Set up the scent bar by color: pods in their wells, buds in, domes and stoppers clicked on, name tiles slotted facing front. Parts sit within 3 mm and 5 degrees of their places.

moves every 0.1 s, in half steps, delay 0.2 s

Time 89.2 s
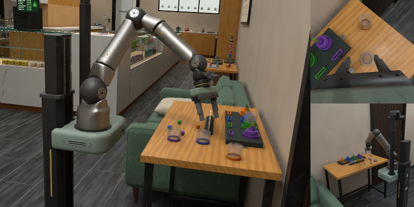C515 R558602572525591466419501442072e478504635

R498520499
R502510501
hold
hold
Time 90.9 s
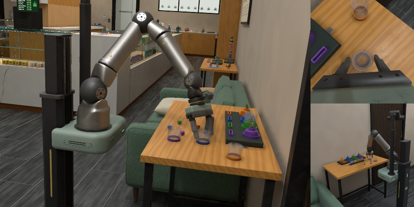C515 R556618572525591466418500442072e485508634

hold
hold
R502498501
R502480501
R505460506500498500500
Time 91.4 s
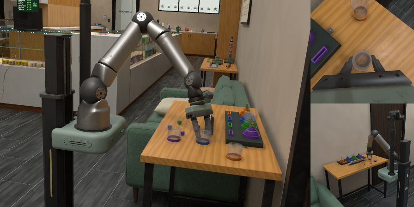C515 R556618572525591466418500442054e485508634

R524444526500494500500
R546438546499492502500
R564448563499488502500
R571462573500486500500
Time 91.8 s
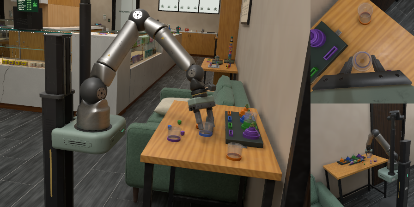C515 R560609576526591467420500440054e481506635

R575470575501486498500
R576470576501486498500e521526526
R576472576500486500500e525530524
R575472578500484500500
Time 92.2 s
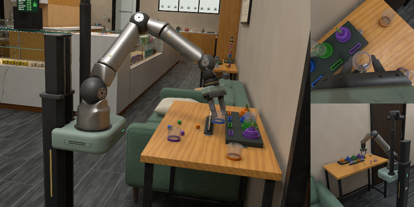C515 R576600591528591469427500432054e482509640

R575470575501484498500
R576470576501486498500
R576472576500486500500
R576472576500486500500
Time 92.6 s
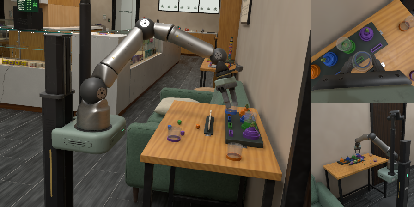C515 R595592611532591473436500423054e490518645

R576470576501484498500
R575474575501484498500
R567494568501486498500
R558516557501490498500
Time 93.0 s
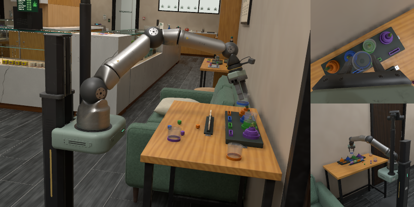C515 R610587625534591476444500417054e498525645

R533532533500494500500
R510540510
R501526503
R500512500
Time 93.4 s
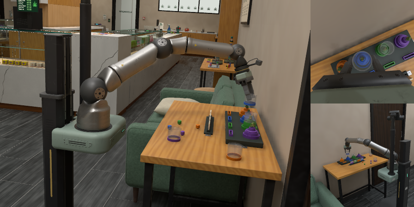C515 R620591635536591478449499414054e508537643

hold
hold
hold
R499520502
R499540502501500498500
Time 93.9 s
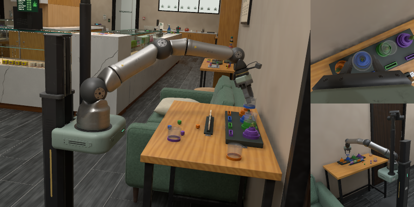C515 R620594635536591479449500414054e508538644

R502548501
R500542500
R500532500
R500522500
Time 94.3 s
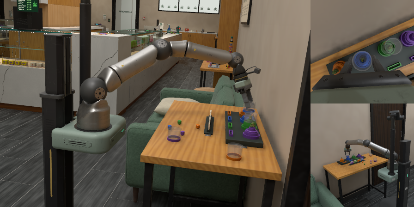C515 R620601636537591479449501414054e508539646

R501520498
R501522498
R501530498
R501538498
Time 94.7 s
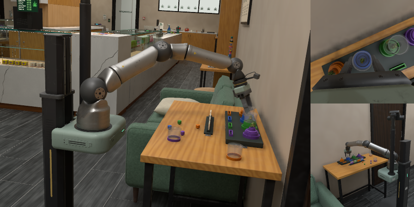C515 R620606635537591479449501414054e508541647

R504538498
R504536498
R501520498
R501504498
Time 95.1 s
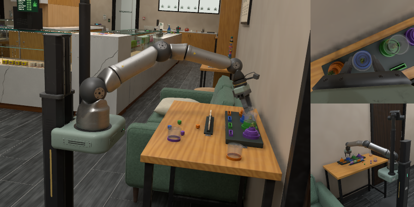C515 R620606636537590479449501414054e509541647

R501502498
R501500498
hold
hold
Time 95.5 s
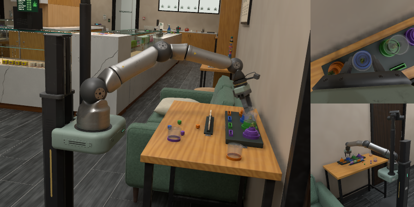C515 R620606635537591479449500414054e508541647

R500500500500500500518
hold
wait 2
R500490500
R498470499
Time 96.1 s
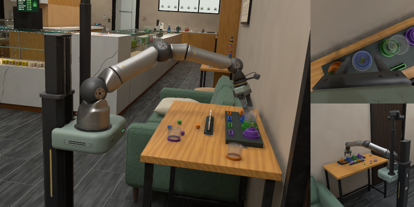C515 R620606635536591479449500414072e509541647

R485450490500502500500
R465434476500504500500
R441444462500508500500
R420474450500512500500
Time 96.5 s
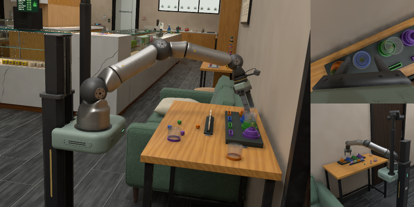C515 R617598634536591479448500414072e505534646

R409498442499512502500
R406506438499512502500
R408510440500514500500
R408510440500514500500
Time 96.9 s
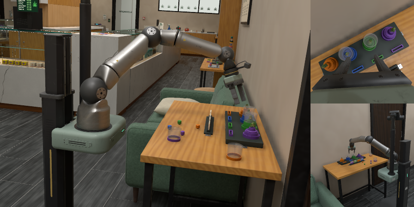C515 R602593624535591476442501418072e493523648

R406508438499514502500
R406510438499514502500
R408510440499514502500
R408508440499514502500
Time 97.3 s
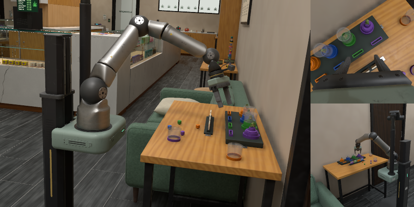C515 R581595611532591473434501425072e479512647

R408508440499512502500
R408510440499512502500
R408510440500514500500
R407508441500514500500
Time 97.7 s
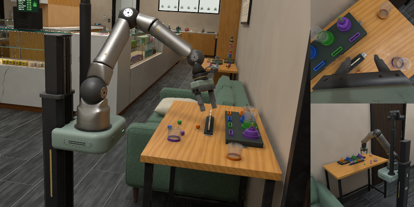C515 R558597596529591469427500432072e465502642

R408508440499514502500
R410508441499514502500
R421514449499512502500e468490493
R441526462499508502500
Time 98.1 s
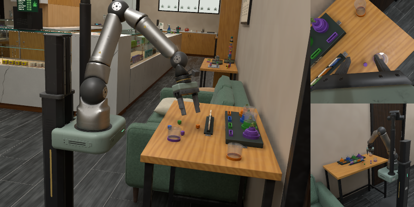C515 R537599582526591467420501440072e454496636

R465532476
R485530490500502500500
R496522499
R500510500
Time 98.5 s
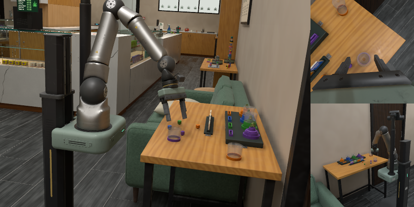C515 R527604575524591465417500444072e453495635

hold
R502500501
hold
hold
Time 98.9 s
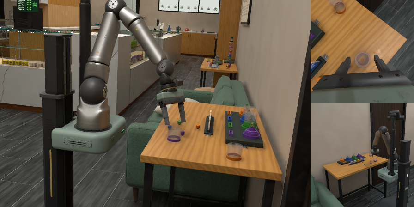C515 R526607575523591465417500445072e455496634

R502512501
R502526501
R500540500
R499546502
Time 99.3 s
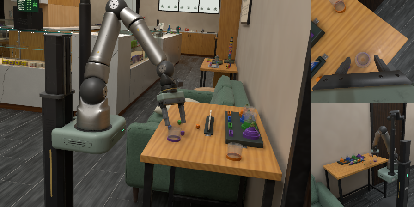C515 R526609575524591465417500444072e456496634

R500538500
R500524500
R500512500500500500500
hold
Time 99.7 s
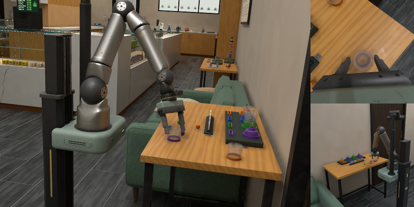C515 R526617575523591465417500445072e463497633

hold
hold
R500500500500500500472
hold
hold
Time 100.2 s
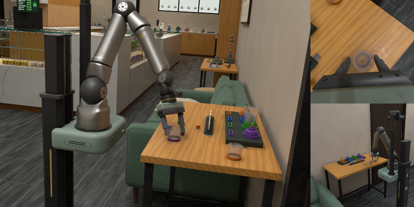C515 R526618575523591465417500445071e465498633

hold
R502490501
R504470501
R528456502
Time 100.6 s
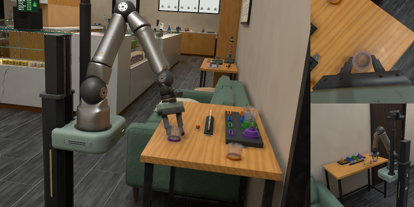C515 R526618575523591465417500445054e464497633

R564454505e510510517
R592458507500498500500e535518519
R602464507
R606466505
